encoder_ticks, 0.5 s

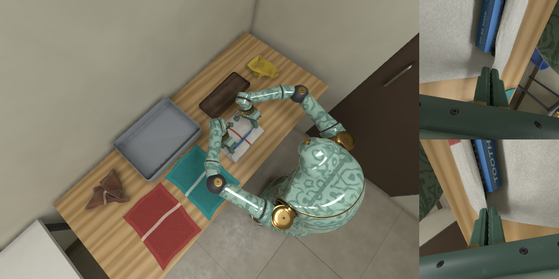R joints 121 17 -97 72 -105 138 -85, 540 -89 39, -57 -1 -82, 82 2 -57, 2. L joints 122 22 -99 77 -106 139 -85, 535 125 43, -58 2 -82, -82 -1 57, 2. Torso joints 90. Base. Camera 379 428 1180, 25 -22 -94, -72 -70 -2
3425,2238,941,2866,852,3614,1081,2,3440,2304,926,2919,845,3627,1075,2,90,0,0,2048

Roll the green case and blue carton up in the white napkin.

3426,2239,939,2866,852,3615,1079,16,3440,2304,925,2919,845,3628,1075,16,90,0,0,2048
